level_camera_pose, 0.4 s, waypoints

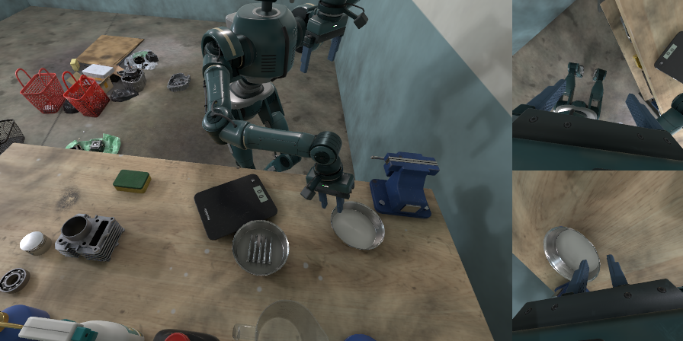R 237 593 353, 30 94 -17, -79 35 50, 34. L 199 358 708, 0 100 0, -78 0 -62, 110. Camera 664, 3 78 62, 100 -4 0
R559648338530594483421535550034 L550590427500600500422500438110

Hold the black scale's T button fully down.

R562657337530594483421535551000
